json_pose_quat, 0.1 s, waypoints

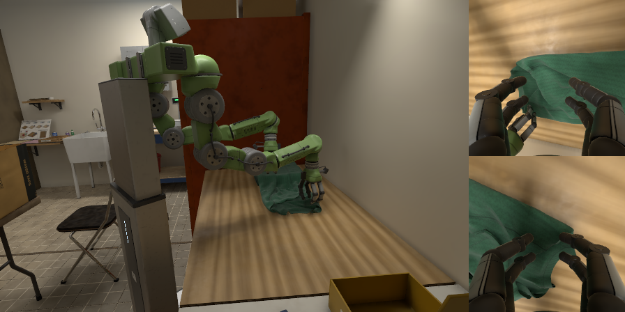R 545 -325 49, -1 0 -100, -31 -95 0, 40, tips 18 -29 146, 18 27 146, -18 28 146, -18 -28 146. L 504 -125 151, -18 -18 -97, 69 67 -26, 67, tips 18 42 146, 18 -41 147, -18 -40 146, -18 40 147. Base. Camera -378 -902 533, 62 74 -25, 76 -65 -5
{"right": {"position": [0.545, -0.325, 0.049], "rotation": [0.001, 0.988, -0.156, -0.004], "gripper": 0.040, "thumb": [0.018, -0.029, 0.146], "index": [0.018, 0.027, 0.146], "middle": [-0.018, 0.028, 0.146], "ring": [-0.018, -0.028, 0.146]}, "left": {"position": [0.504, -0.125, 0.151], "rotation": [0.049, -0.385, -0.914, 0.120], "gripper": 0.067, "thumb": [0.018, 0.042, 0.146], "index": [0.018, -0.041, 0.147], "middle": [-0.018, -0.040, 0.146], "ring": [-0.018, 0.040, 0.147]}, "base": [0.000, 0.000, 0.000]}

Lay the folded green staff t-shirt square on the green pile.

{"right": {"position": [0.545, -0.326, 0.017], "rotation": [0.001, 0.988, -0.156, -0.002], "gripper": 0.043, "thumb": [0.018, -0.030, 0.146], "index": [0.018, 0.030, 0.146], "middle": [-0.018, 0.029, 0.146], "ring": [-0.018, -0.030, 0.146]}, "left": {"position": [0.498, -0.126, 0.147], "rotation": [0.047, -0.364, -0.922, 0.122], "gripper": 0.051, "thumb": [0.018, 0.034, 0.146], "index": [0.018, -0.033, 0.147], "middle": [-0.018, -0.033, 0.146], "ring": [-0.018, 0.032, 0.147]}}
